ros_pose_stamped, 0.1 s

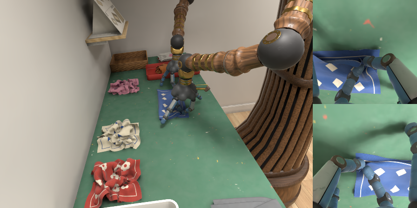R 555 -136 21, 8 11 -99, 60 79 14, 0, tips 0 -13 176, 116 0 177, 0 6 172, -116 0 177. L 566 143 20, 9 -11 -99, -62 77 -14, 4, tips 0 8 176, 146 0 158, 1 -15 175, -146 0 158. Base. Camera 706 1048 644, -1 -85 -52, -99 7 -10
right_pose: {position: {x: 0.5552, y: -0.1357, z: 0.0214}, orientation: {x: 0.317, y: 0.946, z: 0.065, w: 0.022}}
right_gripper: {position: 0.0000}
right_thumb: {thumb_x: 0.0000, thumb_y: -0.0130, thumb_z: 0.1762}
right_index: {index_x: 0.1162, index_y: -0.0002, index_z: 0.1768}
right_middle: {middle_x: -0.0002, middle_y: 0.0058, middle_z: 0.1719}
right_ring: {ring_x: -0.1159, ring_y: -0.0003, ring_z: 0.1771}
left_pose: {position: {x: 0.5663, y: 0.1430, z: 0.0202}, orientation: {x: -0.329, y: 0.942, z: -0.064, w: 0.024}}
left_gripper: {position: 0.0038}
left_thumb: {thumb_x: 0.0000, thumb_y: 0.0079, thumb_z: 0.1758}
left_index: {index_x: 0.1455, index_y: 0.0000, index_z: 0.1581}
left_middle: {middle_x: 0.0009, middle_y: -0.0154, middle_z: 0.1751}
left_ring: {ring_x: -0.1457, ring_y: -0.0001, ring_z: 0.1576}
base: {forward: 0.0000, left: 0.0000, turn_left: 0.000}

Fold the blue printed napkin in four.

right_pose: {position: {x: 0.5528, y: -0.1392, z: 0.0227}, orientation: {x: 0.317, y: 0.946, z: 0.070, w: 0.025}}
right_gripper: {position: 0.0181}
right_thumb: {thumb_x: 0.0000, thumb_y: -0.0250, thumb_z: 0.1772}
right_index: {index_x: 0.1402, index_y: -0.0002, index_z: 0.1628}
right_middle: {middle_x: -0.0002, middle_y: 0.0238, middle_z: 0.1769}
right_ring: {ring_x: -0.1329, ring_y: -0.0003, ring_z: 0.1681}
left_pose: {position: {x: 0.5637, y: 0.1464, z: 0.0215}, orientation: {x: -0.329, y: 0.941, z: -0.070, w: 0.025}}
left_gripper: {position: 0.0484}
left_thumb: {thumb_x: 0.0000, thumb_y: 0.0379, thumb_z: 0.1788}
left_index: {index_x: 0.1458, index_y: 0.0000, index_z: 0.1578}
left_middle: {middle_x: -0.0001, middle_y: -0.0334, middle_z: 0.1801}
left_ring: {ring_x: -0.1458, ring_y: -0.0001, ring_z: 0.1575}
base: {forward: 0.0002, left: -0.0001, turn_left: 0.000}
